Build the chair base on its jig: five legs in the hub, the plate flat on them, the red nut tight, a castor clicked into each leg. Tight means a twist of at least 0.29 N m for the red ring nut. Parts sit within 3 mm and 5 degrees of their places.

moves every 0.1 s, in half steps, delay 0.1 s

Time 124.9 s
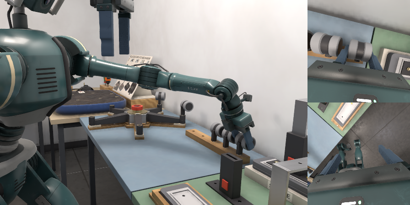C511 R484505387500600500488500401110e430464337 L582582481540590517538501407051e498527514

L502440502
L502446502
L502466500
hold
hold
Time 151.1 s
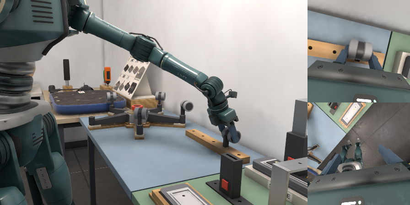C511 R485461387500600500488500401110e430420337 L575581498541590517537500407051e491501521

L502440502
L502444502
L502466502
hold
hold
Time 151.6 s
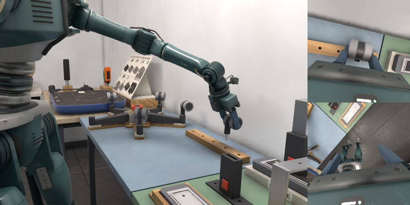C511 R484461387500600500487500401110e430420337 L575570498541590517537500407051e492496526

hold
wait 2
L500464500
L500426500
L498400502
L489400506500496500500
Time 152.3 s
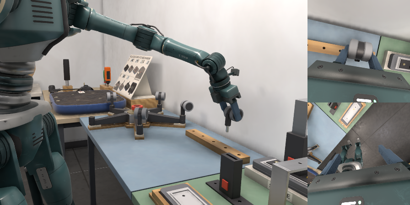C511 R484461387500600500487500401110e430420337 L575557498541590517537500407051e493489531

L463412522500486500500
L433436538502474500500
L414466549502466500500
L407488555502462500500
L403500555502462500500
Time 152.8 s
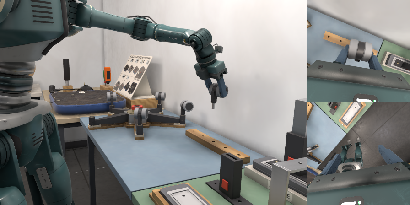C511 R484461387500600500488500401110e430420337 L557543508537589526558500419051e486482548

L401500555500462500500
L401500555500460500500
L401502555502460500500
L399502556502462502500
L399500556502462502500
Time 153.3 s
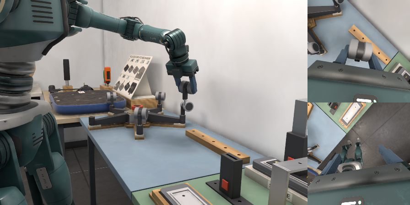C511 R484461387500600500487500401110e430420337 L530543523526589538583500444051e474482563

L399502554500460500500
L399502554500460500500
L399502554502460502500
L399500554502462502500
L399500552502462500500
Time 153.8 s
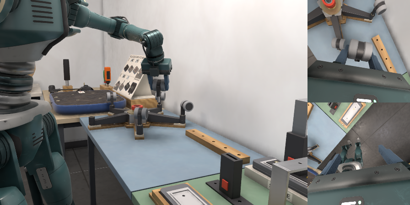C511 R484461387500600500487500401110e430420337 L503543537511589545597500477051e458479575

L401500551502462500500
L401500551500462502500
L401500551500462502500
L401500551502462500500
L400500549502462500500
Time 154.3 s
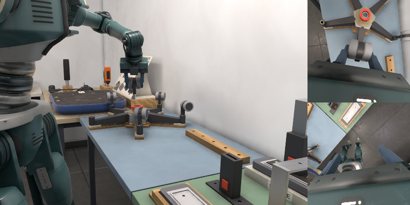C511 R484461387500600500487500401110e430420337 L475543551494588546599500513051e436471583

L400500549502462502500
L400500549500462502500e401458501
L402498549500464500500
L402498549502464500500
L398498550502462502500
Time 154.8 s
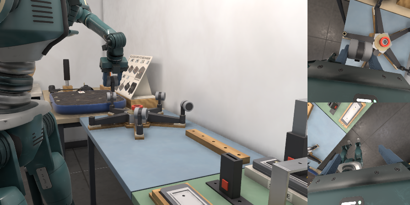C511 R484461387500600500488500401110e430420337 L448543564478588542588500547051e409458582

L402500547500462502500e406454466
L404512547500464500500e417462462
L413530541502468500500e445472472
L444562529502478502500e500504502
L479590511500490500500e547534527
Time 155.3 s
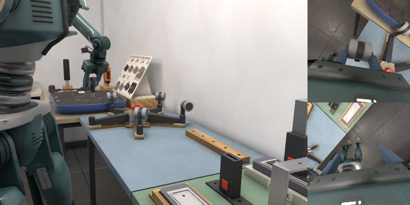C511 R484461387500600500487500401110e430420337 L425550575466588534570500571051e393450576

L498594502e564546533
L502580500e558544526
L502546498
hold
hold
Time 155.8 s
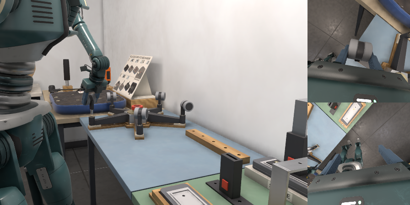C511 R484461387500600500487500401110e430420337 L424567576466588534570500572051e405459581

L500498500
L500500500
L501502496
L501504492
L501504492498500500500
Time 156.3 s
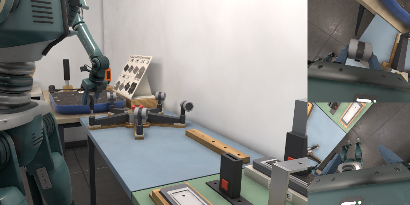C511 R484461387500600500487500401110e430420337 L424567575466588534570500572051e405459581

L499506492
hold
L500506498
L502512500
L502518500e525506506
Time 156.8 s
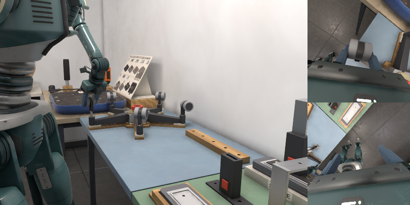C511 R484461387500600500488500401110e430420337 L424569574466588533570500572051e407460582

L500526500e538504508
L500530500e544508508
L500528500e537514505
L502524498e531514503
L500522498e529514502
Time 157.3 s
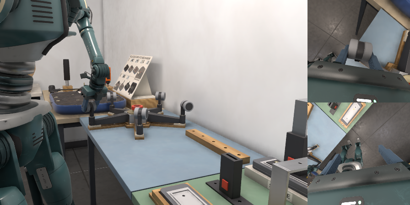C511 R484461387500600500487500401110e430420337 L424575574466588533569500572051e416462583

L500528500e531514503
Le527518502
L502528498
L502526498498502498500
hold
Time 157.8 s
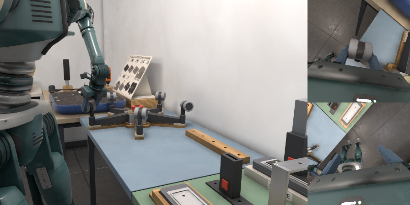C511 R484461387500600500487500401110e430420337 L424575574465587534569500572051e418462584

hold
L502516498
L500504500
L500498500
L500492500
hold
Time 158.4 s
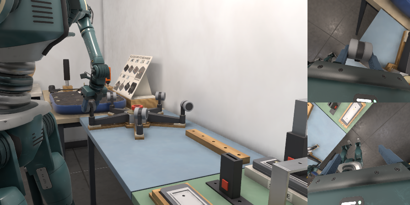C511 R484461387500600500487500401110e430420337 L424575574465588533570501572051e417461583

hold
hold
L500500500
L500502500501500496519
L500502500
L502500500500500498500
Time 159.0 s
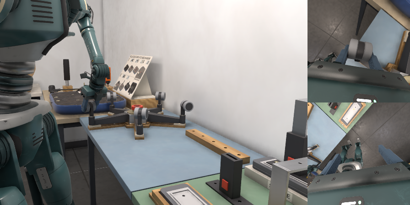C511 R484460387500600500488500401110e430420337 L424575574465588533570501572057e417461583

hold
L502496498
L511472490
L519446481
L521422479
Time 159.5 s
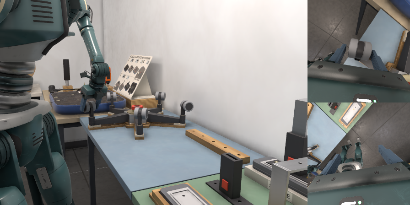C511 R484461387500600500488500401110e430420337 L426571573466588533570500572070e413458583

L518410483
L509414491e440460479
L502428498e446466478
L498460500e472480486
L498488500e491494495
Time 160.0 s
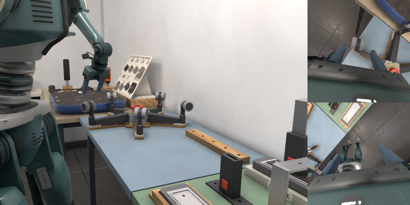C511 R484461387500600500488500401110e430420337 L429550570466588533570500572070e400449578

L500500500
hold
hold
hold
hold
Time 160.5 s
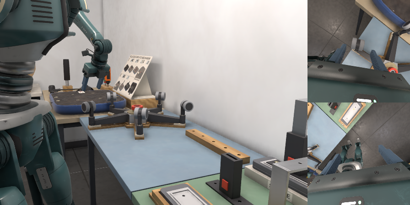C511 R484461387500600500487500401110e430420337 L429549570466588533570500572070e400449578

hold
hold
hold
hold
hold
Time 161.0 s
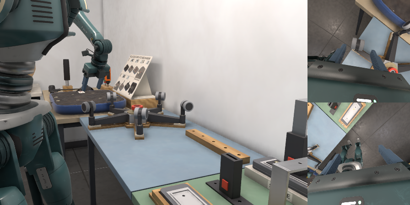C511 R484461387500600500488500401110e430420337 L429549570466588533570500572070e400449578

done
